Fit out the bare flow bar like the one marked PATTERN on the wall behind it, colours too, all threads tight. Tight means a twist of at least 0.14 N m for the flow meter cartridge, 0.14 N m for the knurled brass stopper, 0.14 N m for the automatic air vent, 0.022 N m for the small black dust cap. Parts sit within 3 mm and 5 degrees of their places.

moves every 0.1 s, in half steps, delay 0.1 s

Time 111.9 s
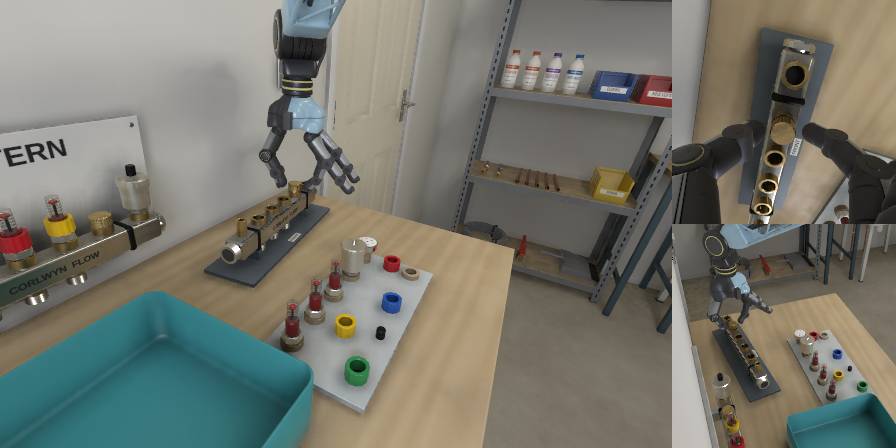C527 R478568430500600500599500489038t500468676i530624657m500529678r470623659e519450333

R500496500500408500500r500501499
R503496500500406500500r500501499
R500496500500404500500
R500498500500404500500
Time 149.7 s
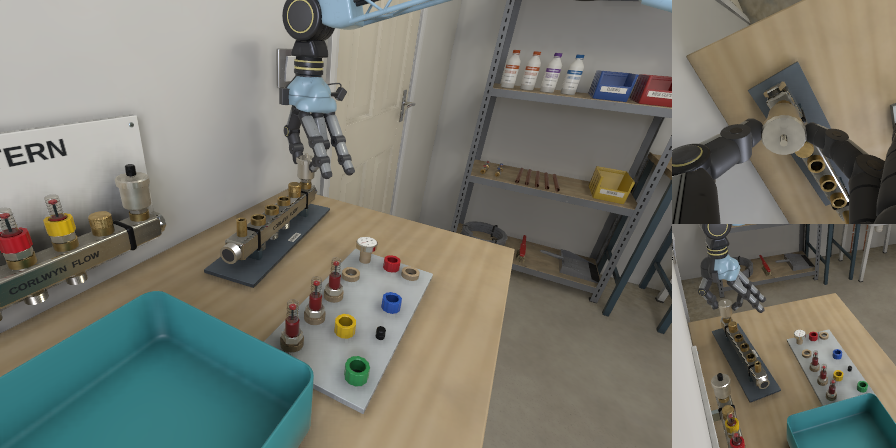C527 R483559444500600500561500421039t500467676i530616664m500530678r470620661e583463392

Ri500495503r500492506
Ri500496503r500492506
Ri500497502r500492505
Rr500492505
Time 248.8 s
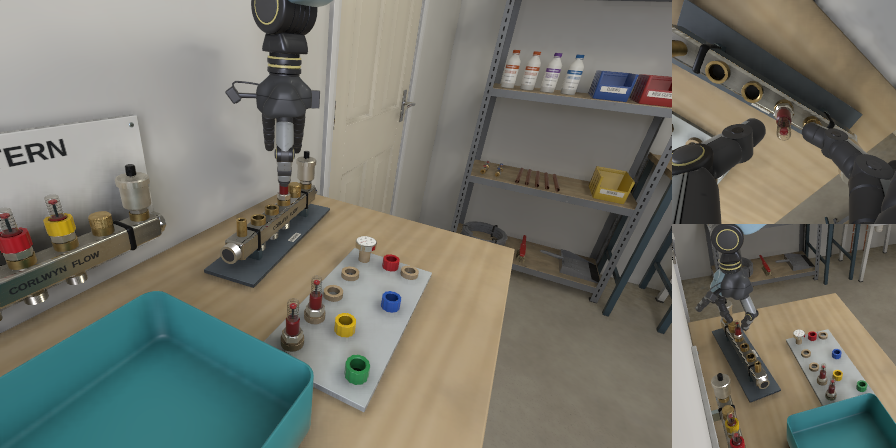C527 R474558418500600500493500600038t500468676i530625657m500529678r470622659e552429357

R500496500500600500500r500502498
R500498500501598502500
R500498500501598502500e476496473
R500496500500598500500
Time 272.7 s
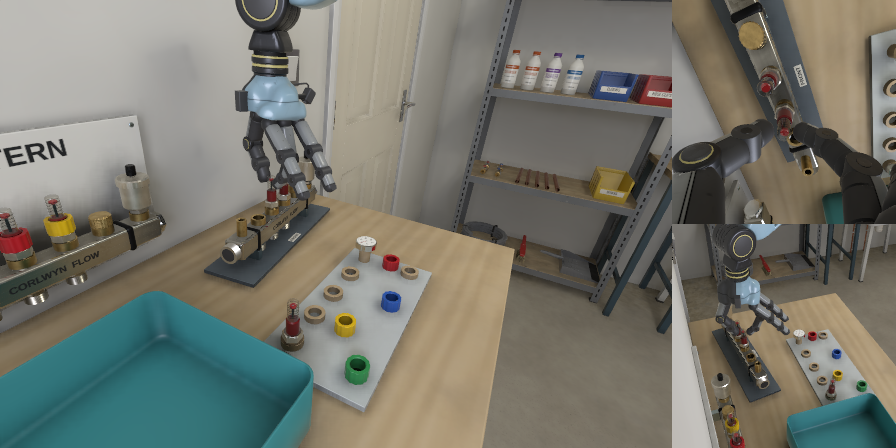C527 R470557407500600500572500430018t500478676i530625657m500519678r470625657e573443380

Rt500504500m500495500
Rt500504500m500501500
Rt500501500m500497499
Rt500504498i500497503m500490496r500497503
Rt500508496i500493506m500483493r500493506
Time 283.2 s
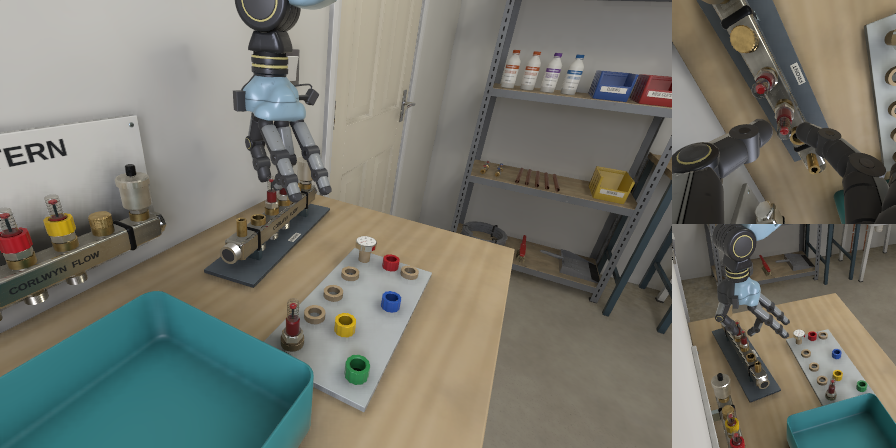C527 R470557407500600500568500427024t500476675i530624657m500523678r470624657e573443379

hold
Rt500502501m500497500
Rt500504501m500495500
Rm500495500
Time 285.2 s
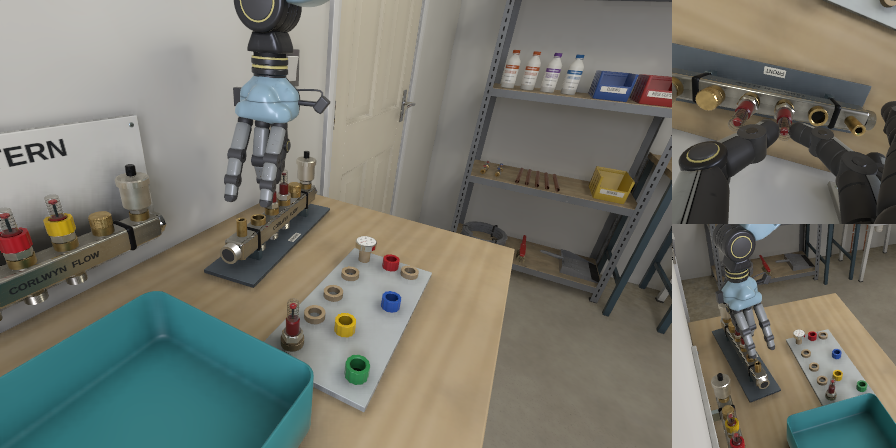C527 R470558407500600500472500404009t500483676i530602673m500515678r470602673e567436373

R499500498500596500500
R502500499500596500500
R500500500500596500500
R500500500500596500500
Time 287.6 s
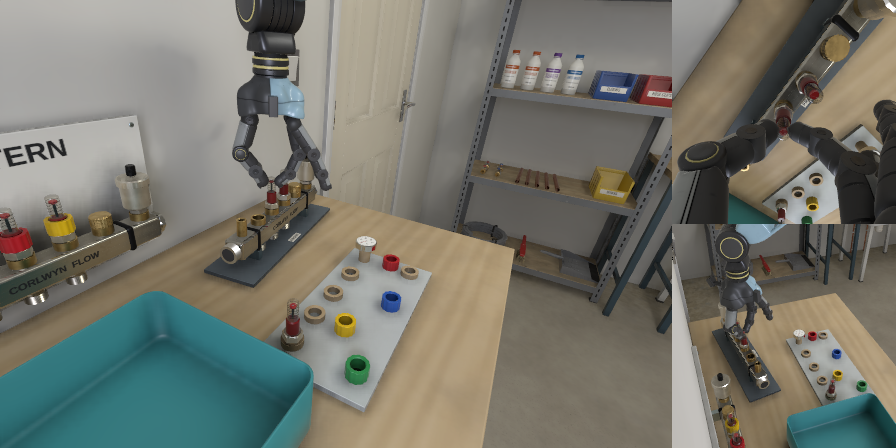C527 R470558407500600500599501515009t500482676i530598676m500515678r470598675e535426335

hold
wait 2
Rt500511496i500500499m500485494
Rt500505498i500500499m500493497
Rt500499500i500501500m500499500
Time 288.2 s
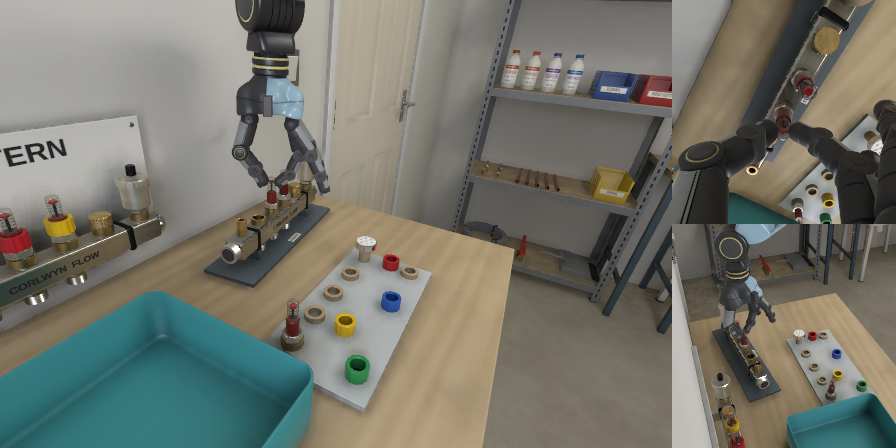C527 R470558407500600500600500508010t500482676i530598676m500515678r470598675e534426333

Ri500501500m500501500
Rt500499500
Rt500499500m500500499
Rt500498500m500501500
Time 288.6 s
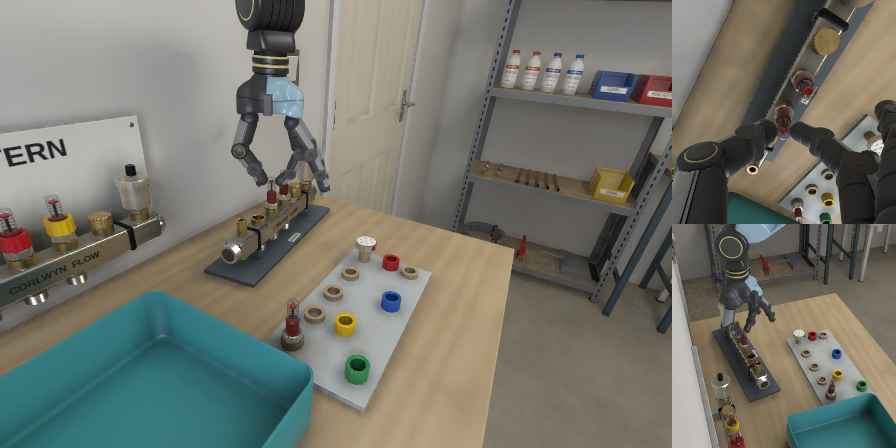C527 R470558407499600500600501509014t500480676i530598675m500517678r470598675e534426333

Rt500494499i500505498m500506499r500505497
Rt500491500i500515491m500510500r500514491
Rt500489500i500515491m500512500r500516490
Rt500492500m500508500r500516489
Ri500510493r500514490
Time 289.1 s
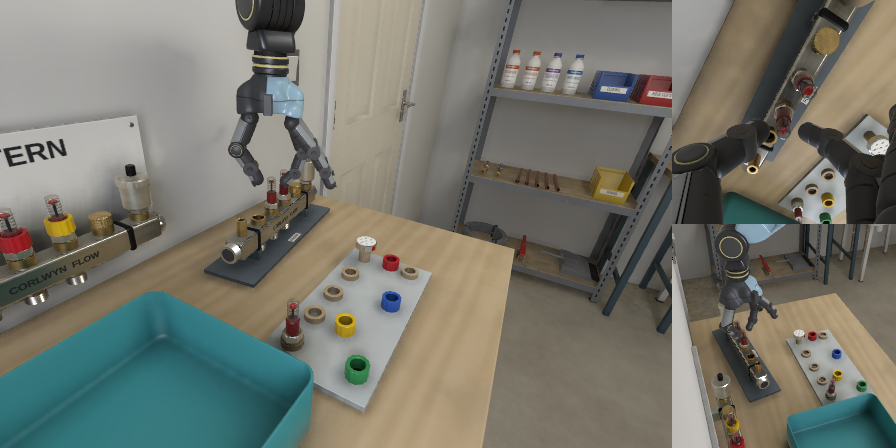C527 R470558407499600500600501509033t500471676i530612668m500527678r470611667e534426333

Ri500507494r500510492
R500514500i500506495r500507494
R500530500i500505496
R501546502r500504496
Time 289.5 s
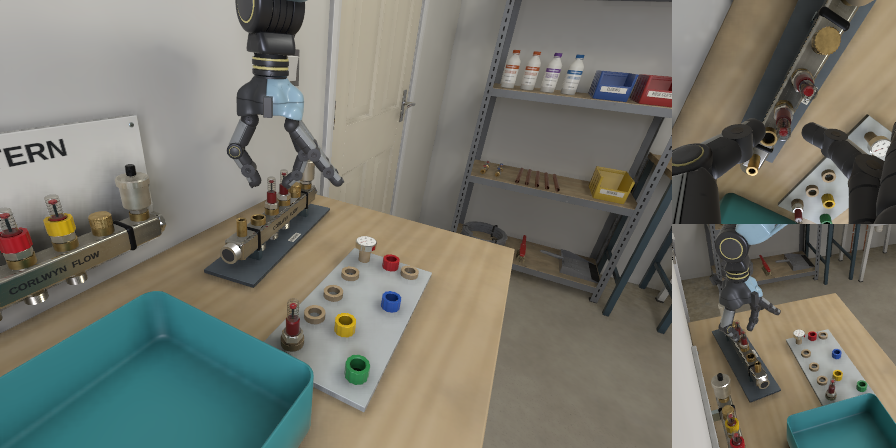C527 R470559406500600500600500509038t500468676i530617664m500529678r470622660e534426333

R501550502i500505496
R500544500i500505496
R500532500
R500516500
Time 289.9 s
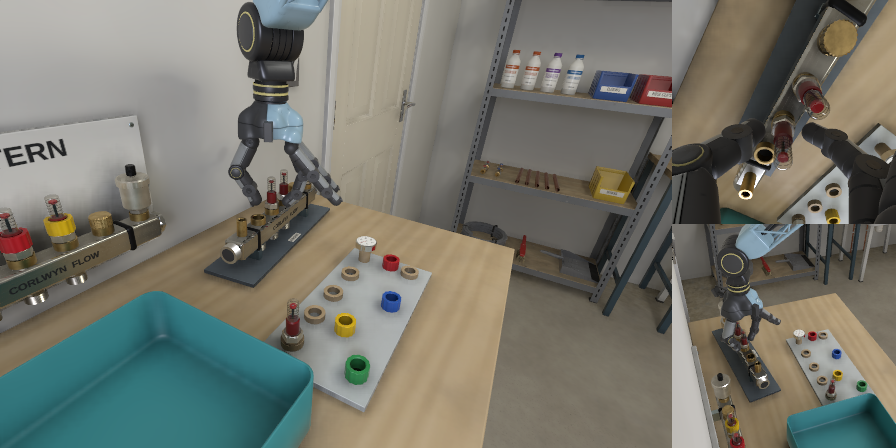C527 R469569407500600500600500509038t500468676i530623659m500529678r470622660e531431335

hold
R500500500
Rt500502500m500498500r500503497
Rt500504500m500495500
hold
Rt500504500m500495500
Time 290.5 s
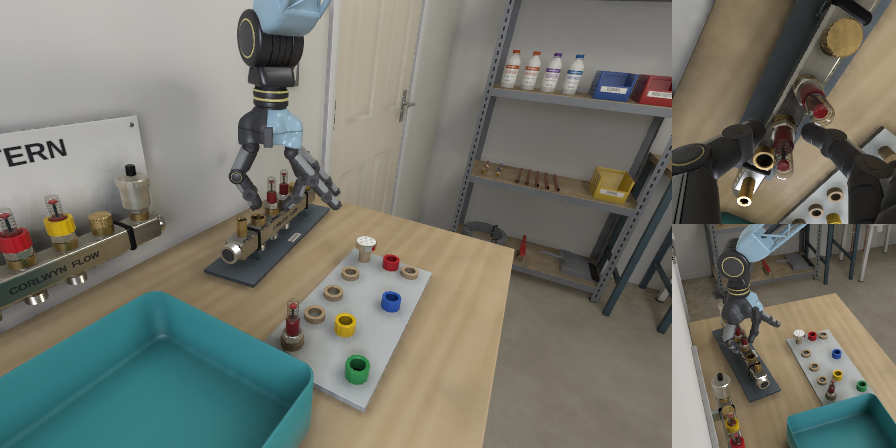C527 R470570407500600500600501509035t500469676i530624657m500528678r470621660e530433336

Rt500504500m500495500
Rt500504500m500495500
Rt500504500m500495500
Rt500504500m500501500
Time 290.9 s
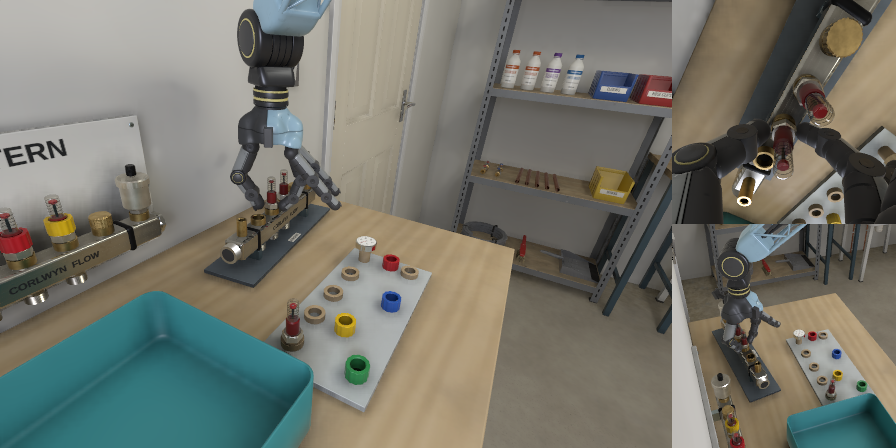C527 R470570407500600500600501509025t500474676i530624657m500522678r470621660e530433336

Rt500501500m500497499
Rt500508497i500497503m500485494r500501499
Rt500516494i500493506m500472488r500498502
Rt500520491i500493506m500467484r500494505
R500500500500508500500i500492506m500469485r500492506
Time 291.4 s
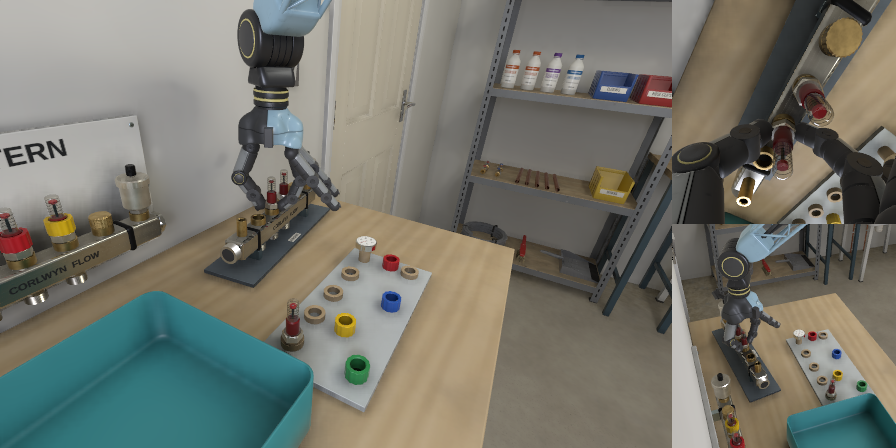C527 R470570407500600500600500509020t500477675i530621661m500519677r470619662e530433336

R500498500500528500500t500520492i500492506m500469485r500492506
R500498500500548500500i500492506r500494505e490504488
R500498500500558500500i500492505r500494504
R500498500500562500500i500492505r500496502
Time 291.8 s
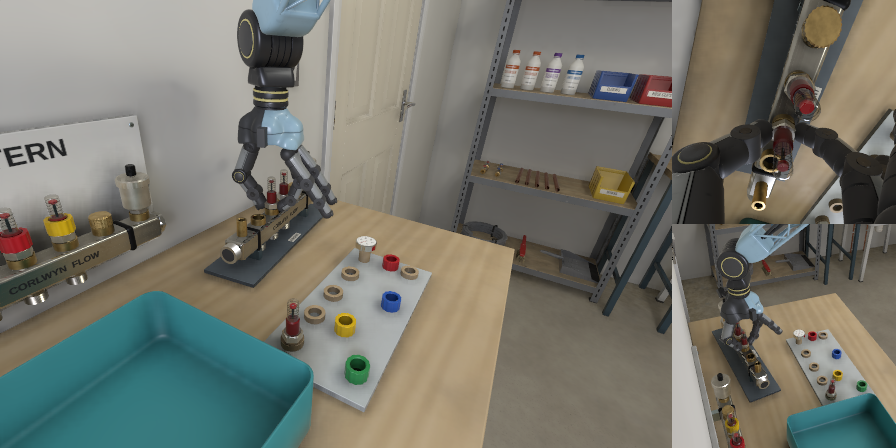C527 R470570407500600500599500485019t500477675i530612668m500519677r470611668e529433334

R500498500500562500500i500493504r500498501
R500498500501560502500i500492504
R499498498501554502500
R499498498500542500500i500494503
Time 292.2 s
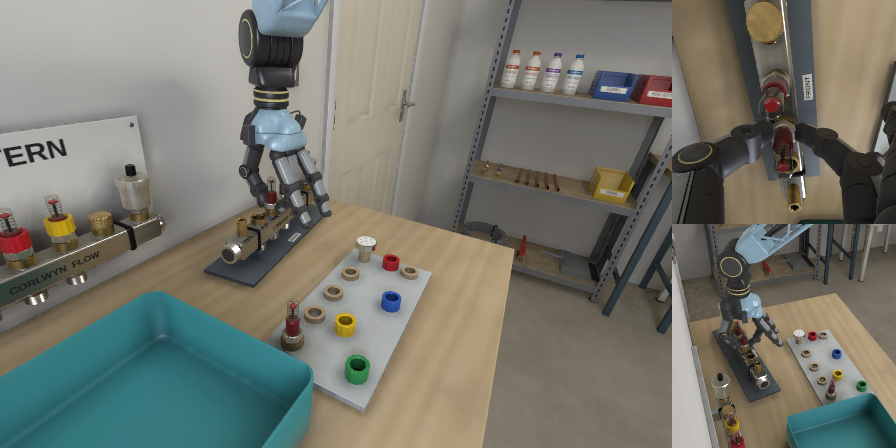C527 R470570407499600500583500444019t500477675i530602673m500519677r470603673e526435330

R498498501500524500500i500494503
hold
hold
Rt500518493m500471487r500506496
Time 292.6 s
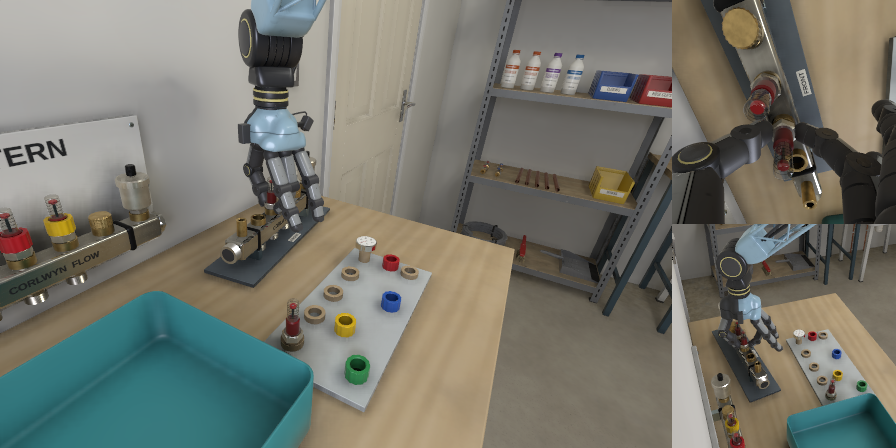C527 R470570407500600500575500433019t500477675i530595676m500519677r470603673e524436328

Rt500508497i500500499m500486495r500502499
Rt500499500i500501499m500499500r500501500
Rm500501500
Rt500499500
Rt500499500i500501500r500499501
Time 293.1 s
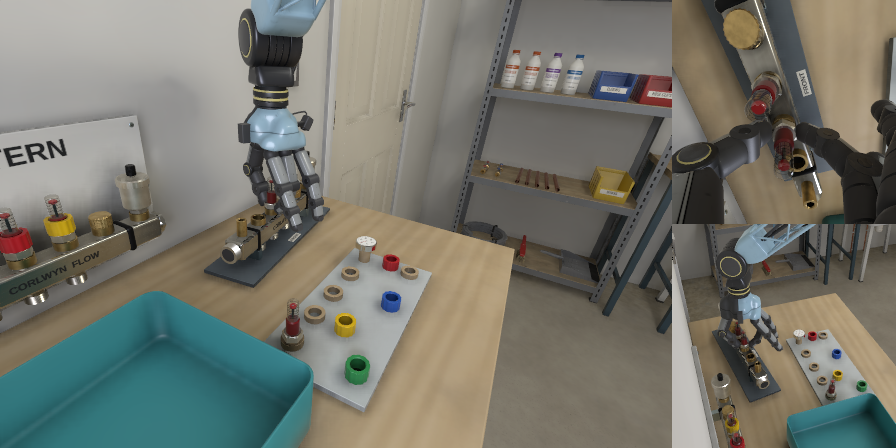C527 R470570407500600500574500433023t500476675i530596676m500522678r470603673e524435328

Rt500498500i500504499m500501499r500501499
Rt500493500i500508496m500506499r500506496
Rt500493500i500516491m500508499r500513491
Ri500516490m500507500r500514490
Ri500516489m500503501r500512491
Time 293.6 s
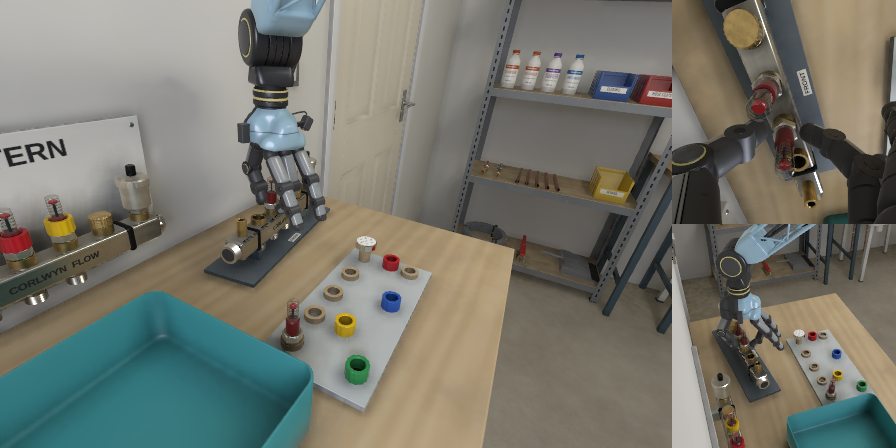C527 R469570407499600500574500433035t500470675i530608670m500528677r470611668e524435328

R502488499i500513490r500510492
R502470499t500500501r500507494
R500448500i500506495
R500436500r500502498
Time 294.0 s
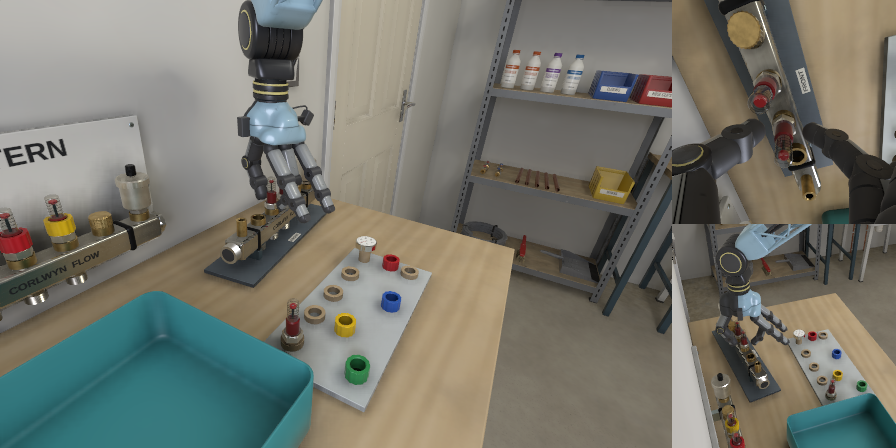C527 R470566406499600500574500433039t500468676i530622659m500530678r470623659e525434327

R500440500r500503497
R502458499t500501500i500501499m500499500r500503497
R504464486499480498500t500505500m500496500
R509460467499452498500m500495500
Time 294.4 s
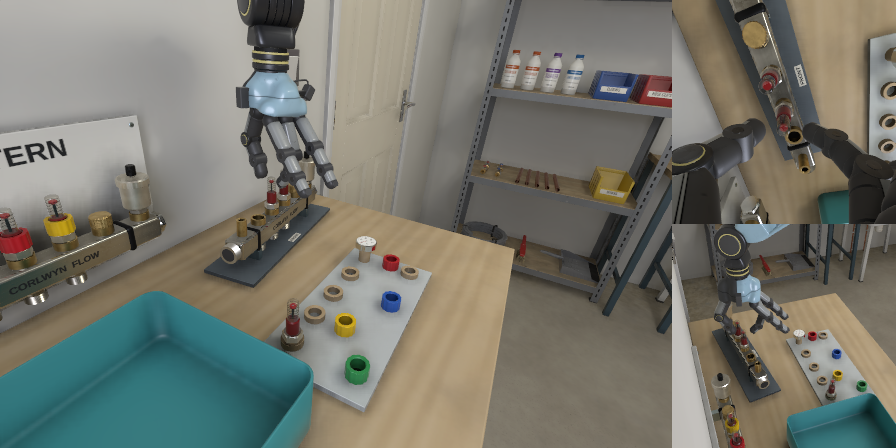C527 R470555406499600500575500434038t500469676i530624657m500529678r470622660e527428325

R517462439500426500500t500501500m500499500e543436480
R525476414500410500500t500507498i500498502m500491497r500502498e552430475
R527494397500404500500t500502500i500501500m500498500r500504497e552434472
R527504395500402497500t500505499i500498501m500494499r500503497e548442473
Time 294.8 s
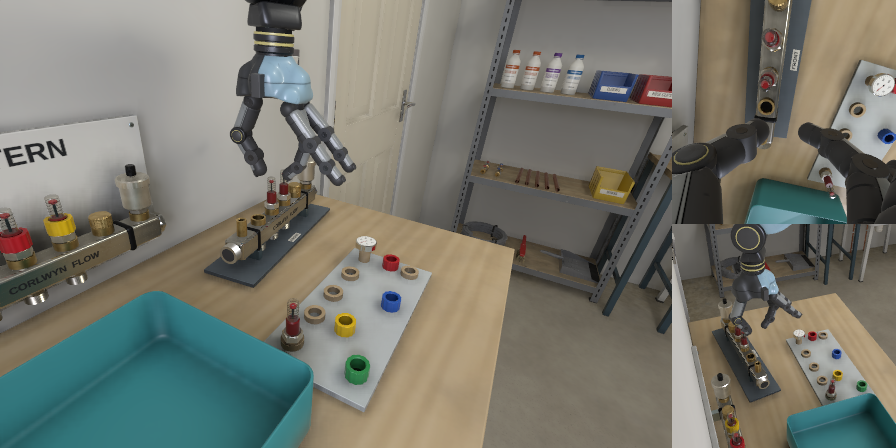C527 R474549392499600500599501483026t500474676i530624657m500523677r470621661e535416321

R527510395500400497500t500499501i500500499m500502502r500504496
R527514395499400498500i500501499
R528518396499402498500i500503497
R528522396499402498500t500499500i500503497m500501500
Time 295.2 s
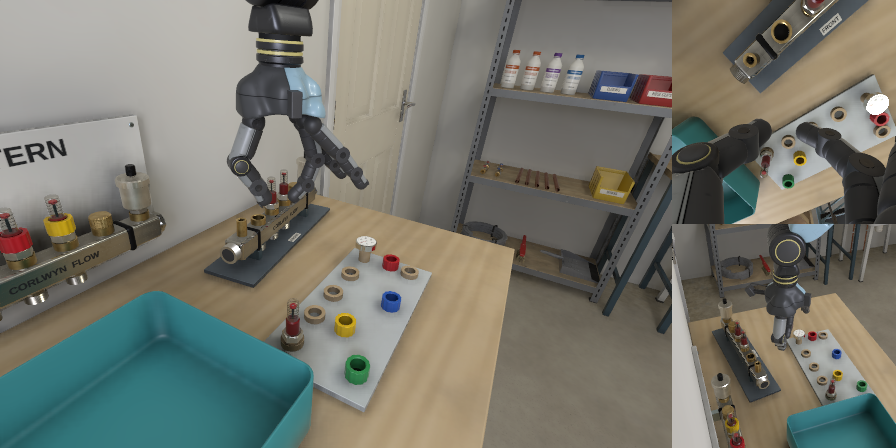C527 R479552370500600501585500553026t500474676i530621661m500523678r470624657e545406316

R527528397499402498500i500505496
R527532400499402498500i500505496
R525534407499406498500
R524538416499414498500
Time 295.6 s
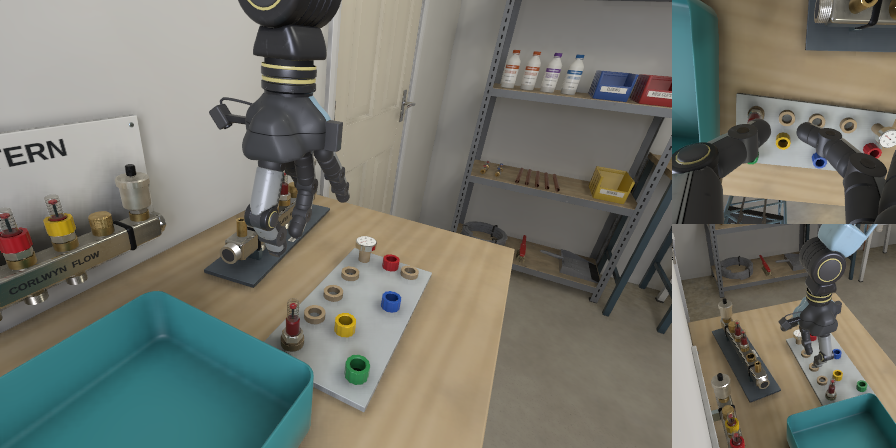C527 R485558349500600501529499596027t500474676i530623658m500524678r470625657e551400314

R517538436497430500500i500501499
R511536460497448500500
R506526479497468500500
hold
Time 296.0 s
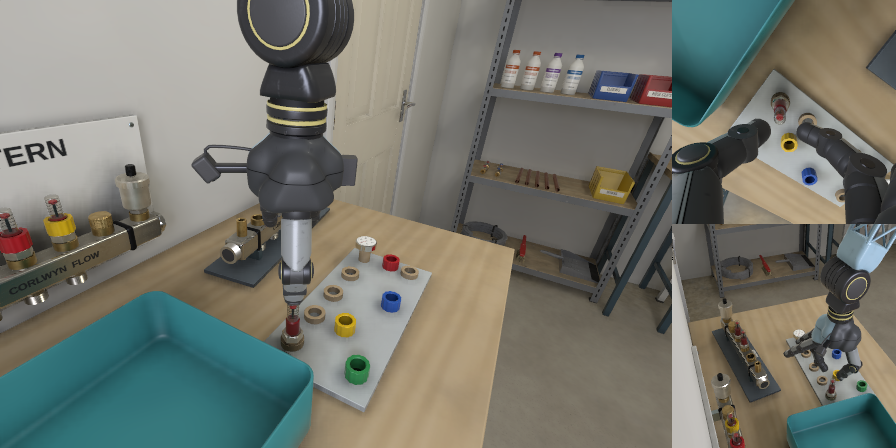C527 R488565337500600500482500598027t500474676i530625657m500524678r470625657e551401315

hold
R501498502500502500500
hold
R500512500
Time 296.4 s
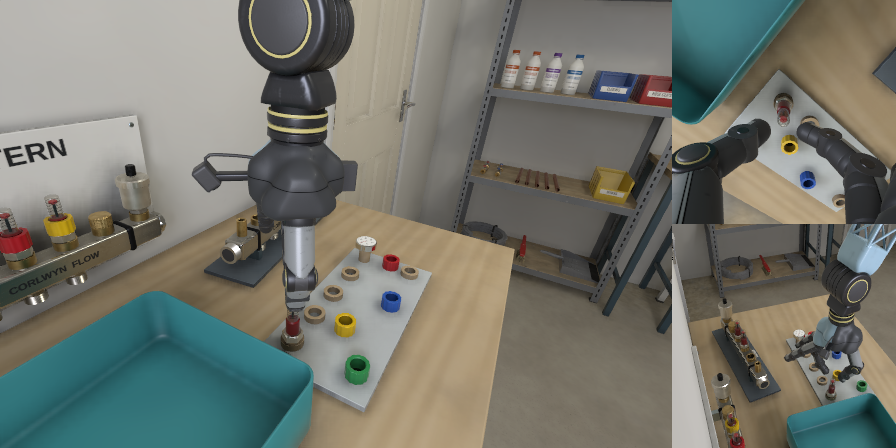C527 R488566337500600500480500598027t500474676i530625657m500524678r470625657e550401316

R500530500
R501538502e480522514
R500534500e483520514
R502518499
